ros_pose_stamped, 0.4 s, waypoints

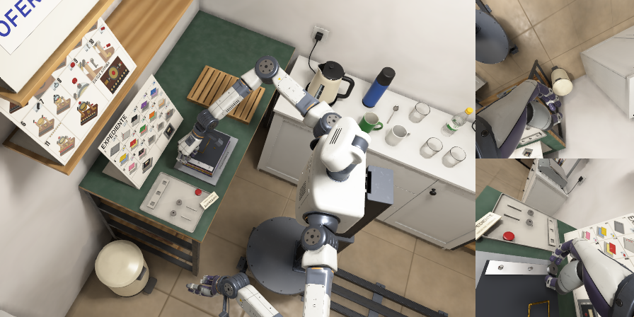R 602 -151 90, 4 1 -100, 63 78 3, 31, tips 15 24 124, 24 70 125, 6 70 125, -10 41 65, -21 39 59. L 463 403 160, 95 -3 -31, 31 1 95, 10, tips 15 -34 124, 24 -59 125, 7 -60 125, -10 -40 66, -21 -39 59. Camera 398 645 1703, -1 -46 -89, -98 -17 10
right_pose: {position: {x: 0.6017, y: -0.1509, z: 0.0900}, orientation: {x: 0.333, y: 0.943, z: 0.011, w: 0.017}}
right_gripper: {position: 0.0311}
right_thumb: {thumb_x: 0.0155, thumb_y: 0.0239, thumb_z: 0.1240}
right_index: {index_x: 0.0241, index_y: 0.0698, index_z: 0.1251}
right_middle: {middle_x: 0.0063, middle_y: 0.0704, middle_z: 0.1248}
right_ring: {ring_x: -0.0096, ring_y: 0.0408, ring_z: 0.0650}
right_little: {little_x: -0.0211, little_y: 0.0392, little_z: 0.0593}
left_pose: {position: {x: 0.4627, y: 0.4032, z: 0.1598}, orientation: {x: 0.574, y: 0.569, z: 0.406, w: 0.427}}
left_gripper: {position: 0.0099}
left_thumb: {thumb_x: 0.0152, thumb_y: -0.0344, thumb_z: 0.1244}
left_index: {index_x: 0.0235, index_y: -0.0591, index_z: 0.1251}
left_middle: {middle_x: 0.0066, middle_y: -0.0596, middle_z: 0.1251}
left_ring: {ring_x: -0.0100, ring_y: -0.0403, ring_z: 0.0656}
left_little: {little_x: -0.0212, little_y: -0.0389, little_z: 0.0593}

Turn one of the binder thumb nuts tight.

right_pose: {position: {x: 0.6029, y: -0.1521, z: 0.0893}, orientation: {x: 0.111, y: 0.994, z: 0.014, w: 0.014}}
right_gripper: {position: 0.0312}
right_thumb: {thumb_x: 0.0153, thumb_y: 0.0238, thumb_z: 0.1240}
right_index: {index_x: 0.0241, index_y: 0.0694, index_z: 0.1251}
right_middle: {middle_x: 0.0065, middle_y: 0.0696, middle_z: 0.1248}
right_ring: {ring_x: -0.0097, ring_y: 0.0400, ring_z: 0.0654}
right_little: {little_x: -0.0208, little_y: 0.0392, little_z: 0.0593}
left_pose: {position: {x: 0.4627, y: 0.4028, z: 0.1596}, orientation: {x: 0.574, y: 0.570, z: 0.406, w: 0.426}}
left_gripper: {position: 0.0098}
left_index: {index_x: 0.0235, index_y: -0.0589, index_z: 0.1251}
left_middle: {middle_x: 0.0065, middle_y: -0.0604, middle_z: 0.1252}
left_ring: {ring_x: -0.0101, ring_y: -0.0402, ring_z: 0.0654}
left_little: {little_x: -0.0209, little_y: -0.0389, little_z: 0.0594}
